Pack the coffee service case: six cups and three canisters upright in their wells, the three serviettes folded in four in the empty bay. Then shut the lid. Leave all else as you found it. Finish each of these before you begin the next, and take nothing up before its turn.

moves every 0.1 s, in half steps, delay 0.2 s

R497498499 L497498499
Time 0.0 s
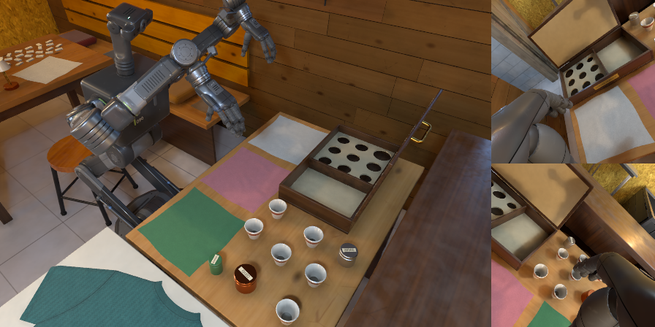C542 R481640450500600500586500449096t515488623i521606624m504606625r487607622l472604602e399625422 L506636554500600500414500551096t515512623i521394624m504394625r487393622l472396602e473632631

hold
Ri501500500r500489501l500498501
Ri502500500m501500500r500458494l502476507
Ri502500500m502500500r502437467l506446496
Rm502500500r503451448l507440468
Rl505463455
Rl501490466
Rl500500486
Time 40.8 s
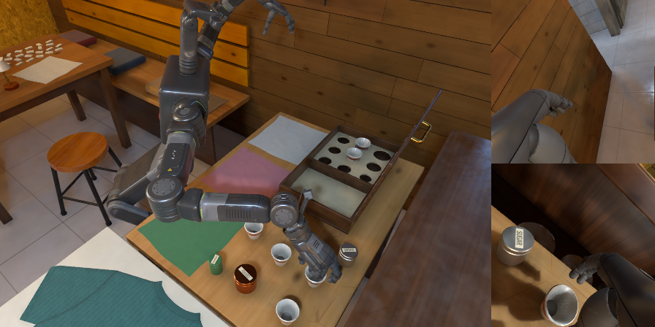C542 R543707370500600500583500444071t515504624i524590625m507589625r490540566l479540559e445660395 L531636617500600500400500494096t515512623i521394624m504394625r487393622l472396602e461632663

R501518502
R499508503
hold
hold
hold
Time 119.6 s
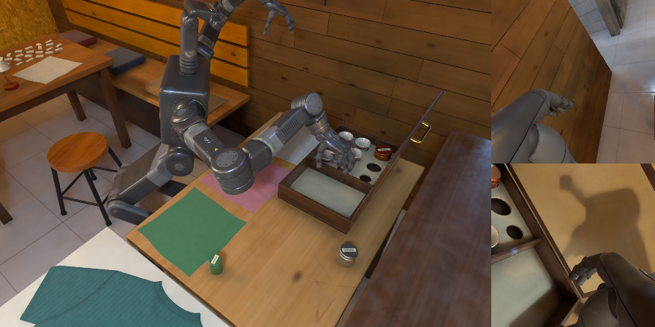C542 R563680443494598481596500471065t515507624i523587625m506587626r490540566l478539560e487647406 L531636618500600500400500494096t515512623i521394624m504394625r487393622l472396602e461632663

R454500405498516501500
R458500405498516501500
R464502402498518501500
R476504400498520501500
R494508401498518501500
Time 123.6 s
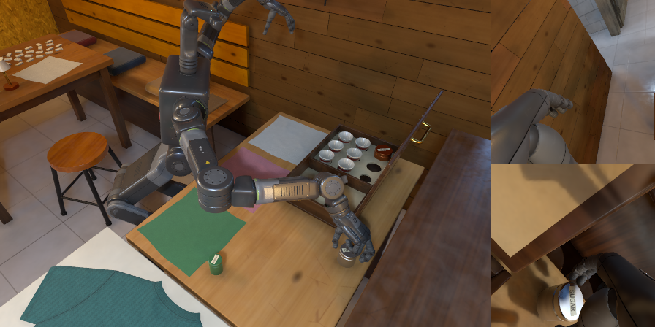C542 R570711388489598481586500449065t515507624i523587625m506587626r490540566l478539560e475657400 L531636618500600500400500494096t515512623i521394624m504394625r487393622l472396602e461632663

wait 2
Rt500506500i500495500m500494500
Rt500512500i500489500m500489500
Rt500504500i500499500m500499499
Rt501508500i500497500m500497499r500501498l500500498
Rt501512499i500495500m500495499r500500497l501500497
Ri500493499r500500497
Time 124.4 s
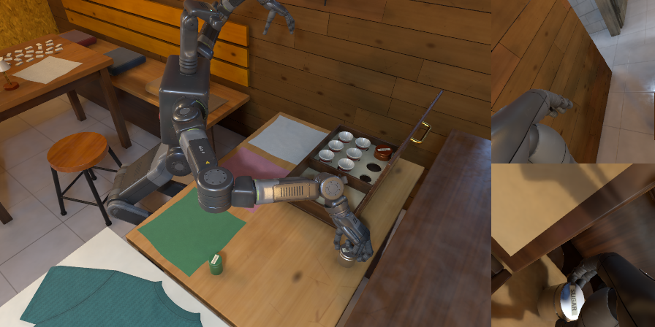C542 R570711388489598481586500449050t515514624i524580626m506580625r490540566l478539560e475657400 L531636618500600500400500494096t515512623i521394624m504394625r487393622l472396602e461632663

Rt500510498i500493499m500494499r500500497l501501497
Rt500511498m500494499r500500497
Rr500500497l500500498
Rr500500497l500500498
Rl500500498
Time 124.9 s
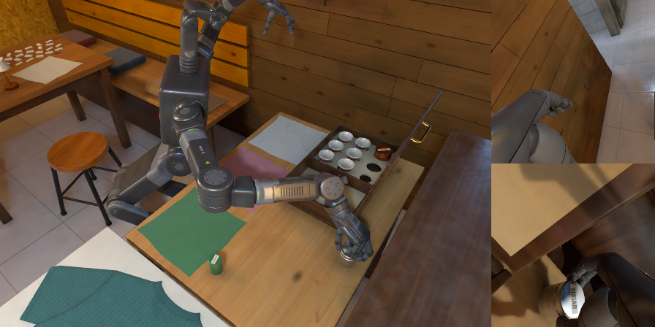C542 R570711388489598481586500449045t515518624i524579625m506578625r490540561l479540555e475657400 L531636618500600500400500494096t515512623i521394624m504394625r487393622l472396602e461632663

Rr500501497l500501498
hold
R498494501
R498486501t501511498r499501499l500501499
R496474502
R497458504
R495444504t501511499r500501499l500500499
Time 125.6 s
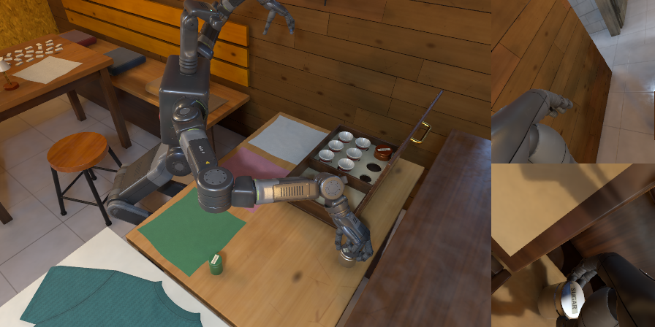C542 R570710388489598481586500449045t515518624i524579625m506578625r490541557l478541552e475657400 L531636618500600500400500494096t515512623i521394624m504394625r487393622l472396602e461632663

R494430505
R489420505
R472420516500498500500
R452426530500496500500
R430446543500494500500
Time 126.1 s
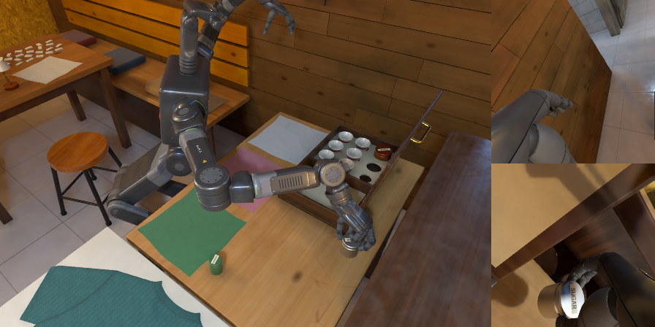C542 R568695389489598481586500449045t516518624i524579625m506578625r490542556l478541551e473655399 L531636618500600500400500494096t515512623i521394624m504394625r487393622l472396602e461632663

R419466553500492500500
R421480565500490500500
R435484576501490502500
R462486587501484502500
R489488596501478502500
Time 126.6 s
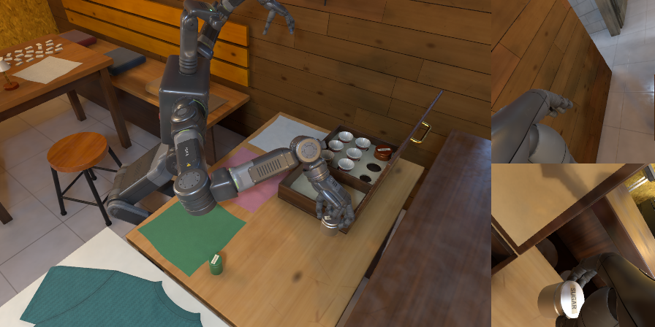C542 R551685401491598480589499455045t516518624i524579625m506578625r490542556l478541551e461657396 L531636617500600500400500494096t515512623i521394624m504394625r487393622l472396602e461632663

R519492598501474502500
R536494598501474502500e555476513 Le502500499
R547496593502476499500
R552494593502478499500
R552496588500478500500
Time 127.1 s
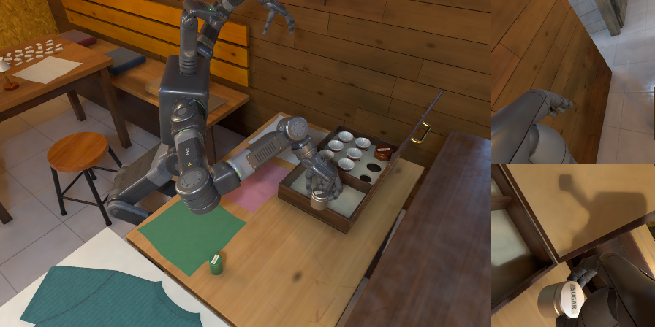C542 R553683424494598479596500473045t516518624i524579625m506578625r490542556l478541551e470653398 L531636618500600500400500494096t515512623i521394624m504394625r487393622l472396602e461632663

R554494589500478500500
R555494585502478499500
R556496584502476499500e564476536
R560496582499474498500
R563496579499474498500
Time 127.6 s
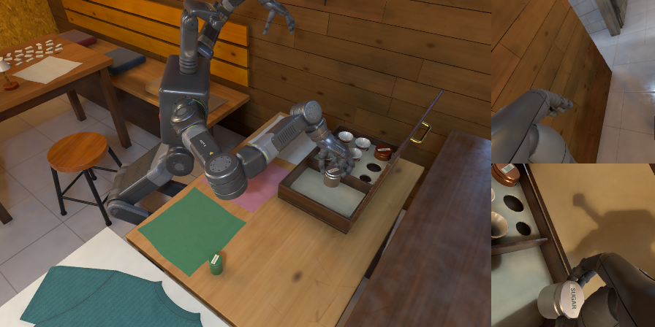C542 R566683444497598478599500490045t516518624i524579625m506578625r490542556l478541551e485649405 L531636618500600500400500494096t515512623i521394624m504394625r487393622l472396602e461632663

R568498576502478499500
R574498571502482499500
R578498564501484497500
R579500557499484498500
R582502549499482498500
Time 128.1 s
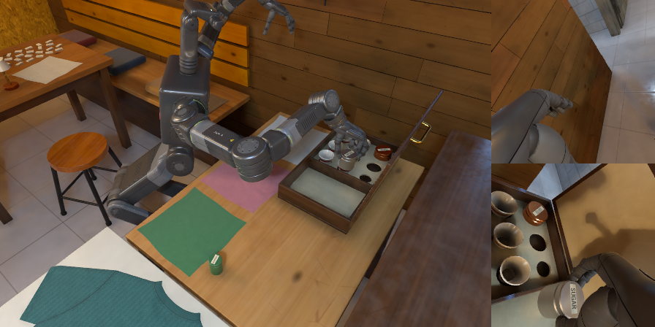C542 R583683464502598479599501510045t516518624i524579625m506578625r490542556l478541551e501645417 L531636618500600500400500494096t515512623i521394624m504394625r487393622l472396602e461632663

R584502546499482498500
R580504541501482497500
R571506537501484497500
R557520526501488497500
R543534519499492498500
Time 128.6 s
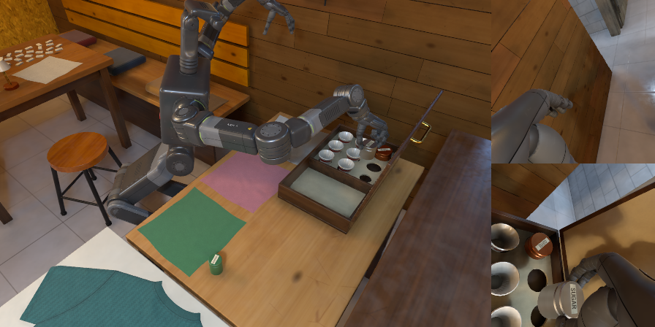C542 R606684479505598479596500527045t516518624i524579625m506578625r490542556l478541551e518646437 L531637618500600500400500494096t515512623i521394624m504394625r487393622l472396602e461632663

R525544510
R511544504
R502540499502500499500
R497534499
R496524497
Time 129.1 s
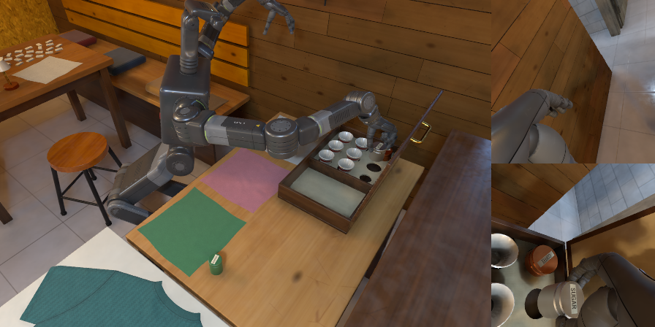C542 R614693483507597479595500531045t516518624i524579625m506578625r490542556l478541551e522650443 L531637618500600500400500494096t515512623i521394624m504394625r487393622l472396602e461632663

R497516499
R497508499
hold
hold
hold
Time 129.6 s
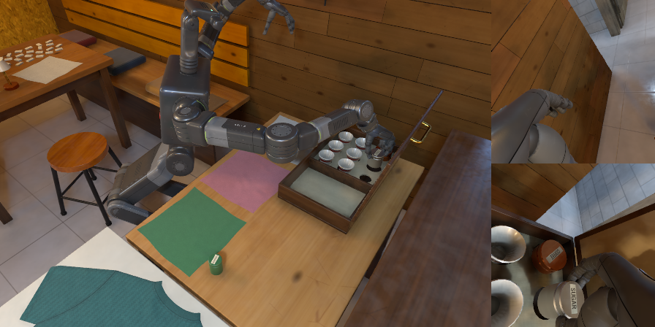C542 R614699483507598480595500531045t516518624i524579625m506578625r490542556l478541551e521653442 L531636618500600500400500494096t515512623i521394624m504394625r487393622l472396602e461632663

hold
R498496496
hold
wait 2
R499504498
R499510498
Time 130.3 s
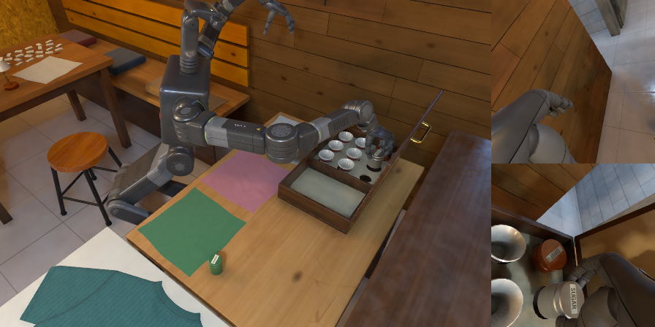C542 R614699482507598480595500531045t516518624i524579625m506578625r490542556l478541551e521653442 L531637618500600500400500494096t515512623i521394624m504394625r487393622l472396602e461632663

R499516498
R499516498
R499518498
R497518499
R497516499
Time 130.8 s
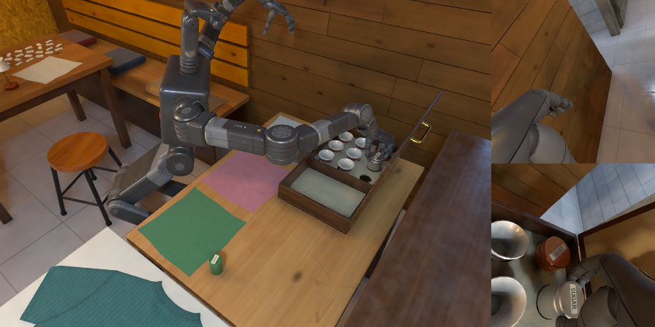C542 R615703482507598480595500531045t516518624i524579625m506578625r490542556l478541551e522655442 L531637618500600500400500494096t515512623i521394624m504394625r487393622l472396602e461632663

R497516499
R497514499
R497512499
hold
hold
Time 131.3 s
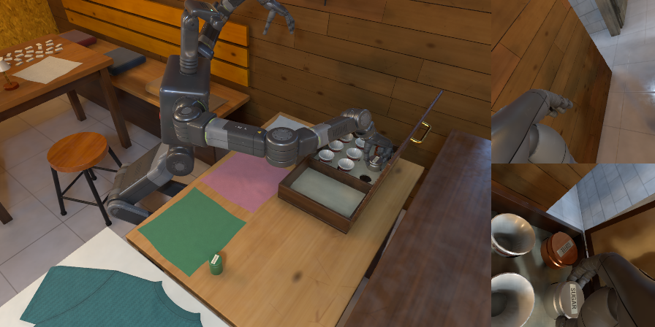C542 R615708482507598480595500531045t516518624i524579625m506578625r490542556l478541551e522657442 L531637618500600500400500494096t515512623i521394624m504394625r487393622l472396602e461632663

hold
R499498498t500508499i499495500m500496499r500501500
Rt500503500i500498500m500499500r500501500
Rt500499500i500501500m500501500r500499500
R497496499t500499500i500502500m500501500r500499500
Rt500498500i500502500m500502500
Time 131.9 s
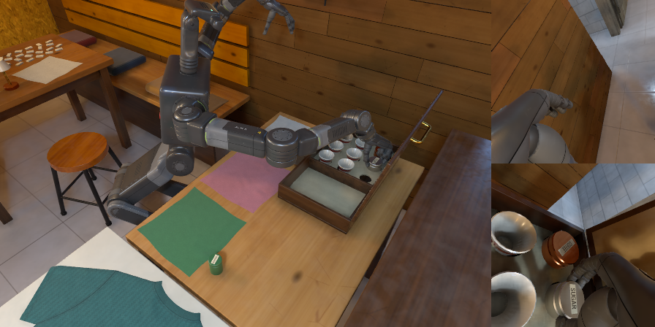C542 R615709482507598480595500531047t516517625i524579626m506578625r490543556l478541551e522657442 L531637618500600500400500494096t515512623i521394624m504394625r487393622l472396602e461632663

Rt500498500i500503500m500503500
Rt500496500i500503500m500504500
Rt500496500i500501500m500502500r500499502l500499502
Rr500499504l500499503
Rl500500504
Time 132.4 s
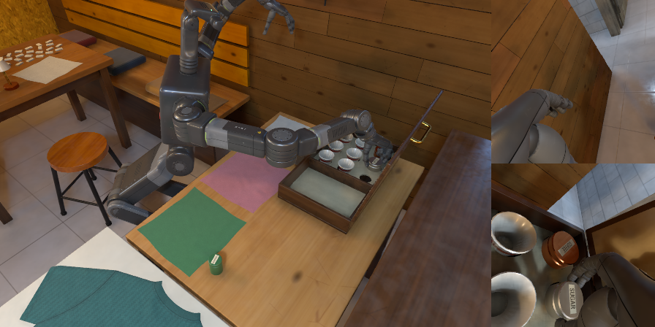C542 R615708482507598480595500531055t516513625i524583625m507583625r490542556l478541551e522657442 L531637618500600500400500494096t515512623i521394624m504394625r487393622l472396602e461632663

Rr500499506l501500504
hold
Rr500500504l500500502
R497498499r500500502l500500502
R496496500r500500502
